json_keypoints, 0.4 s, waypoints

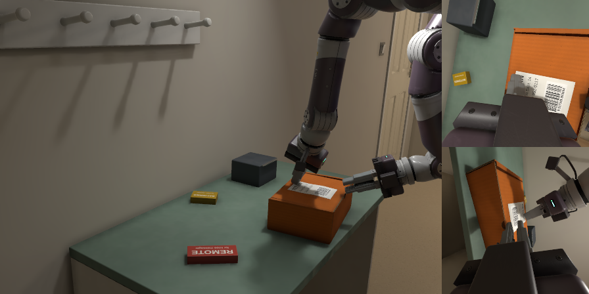R 368 -13 109, 86 37 -36, 35 9 93, 12. L 505 4 103, 37 -33 -87, -93 -12 -35, 0. Base. Camera 55 984 487, 56 -78 -27, -81 -59 2
{"right": {"points": [264.8, -56.9, 153.0, 362.0, -14.4, 94.8, 373.1, -11.4, 124.1]}, "left": {"points": [460.3, 44.5, 207.1, 495.8, 3.2, 99.7, 514.3, 5.7, 106.7]}, "base": [0.0, 0.0, 0.000]}

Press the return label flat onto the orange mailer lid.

{"right": {"points": [262.2, -90.1, 131.8, 344.6, -27.8, 68.9, 354.8, -21.0, 96.0]}, "left": {"points": [460.8, 44.0, 205.4, 495.7, 3.0, 97.7, 514.7, 5.5, 104.8]}, "base": [0.2, 0.0, 0.000]}
